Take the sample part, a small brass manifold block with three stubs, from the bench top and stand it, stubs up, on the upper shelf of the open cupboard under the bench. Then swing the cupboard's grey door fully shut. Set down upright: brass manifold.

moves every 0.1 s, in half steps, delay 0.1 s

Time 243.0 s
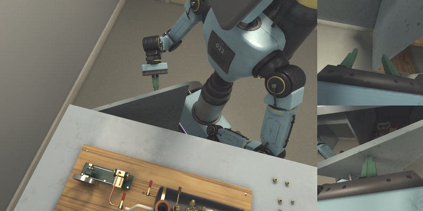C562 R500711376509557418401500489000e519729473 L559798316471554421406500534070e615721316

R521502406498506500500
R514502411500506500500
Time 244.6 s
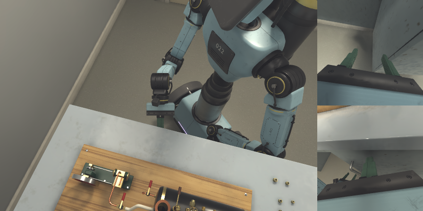C562 R501711332501556417400500499000e519724436 L559798316471554421406500534070e615721316

hold
R506502523
R513500549498502500540
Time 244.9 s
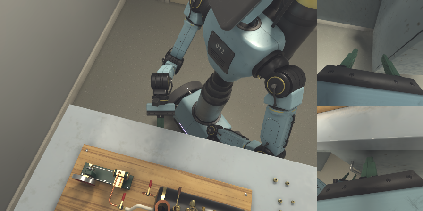C562 R502711333501556417400500499000e520725437 L559798316471554421406500534070e615721316

R521500575498502500540
R523500584500500500540e521524565
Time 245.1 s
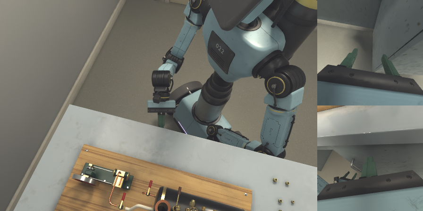C562 R503711339500555417400500500010e521728443 L559798316471554421406500534070e615721316

R521500573500498500540e518518556
R514500554500500500538
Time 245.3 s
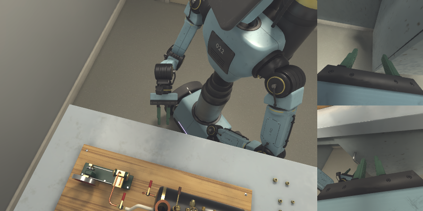C562 R506711348500555417400500500039e523730450 L559798316471554421406500534070e615721316

R507500530
R502500511
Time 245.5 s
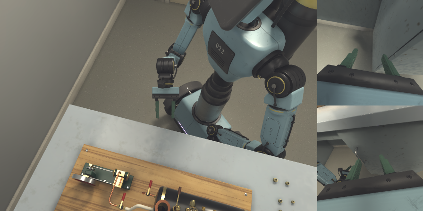C562 R507711353500555417400500500068e524731453 L559798316471554421406500534070e615721316

hold
hold
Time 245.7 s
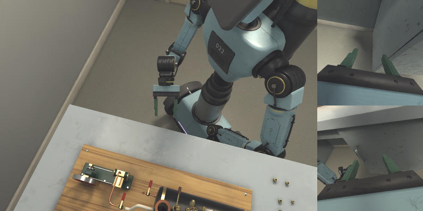C562 R507711354500556417400500500070e524731453 L559798316471554421406500534070e615721316

hold
hold
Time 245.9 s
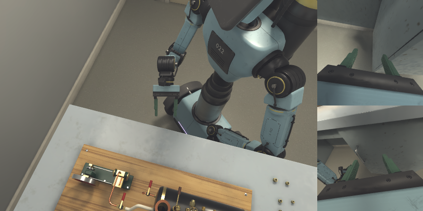C562 R507711354500556417400500500070e524731453 L559798316471554421406500534070e615721316

hold
hold
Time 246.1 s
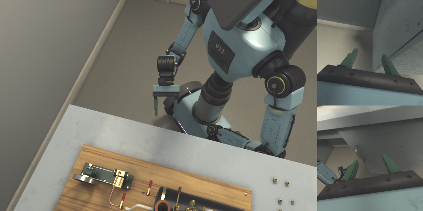C562 R507711354500556417400500500070e524731453 L559798316471554421406500534070e615721316

hold
hold
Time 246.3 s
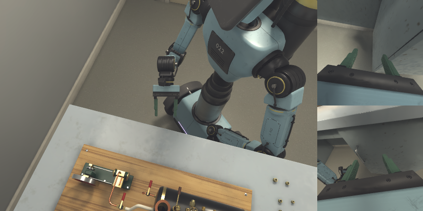C562 R507711354500556417400500500070e524731453 L559798316471554421406500534070e615721316

hold
hold
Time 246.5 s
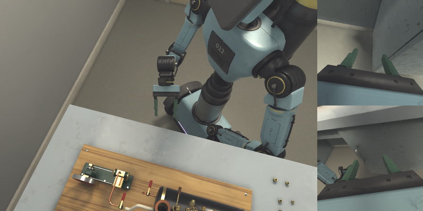C562 R507711354500556417400500500070e524731453 L559798316471554421406500534070e615721316

done
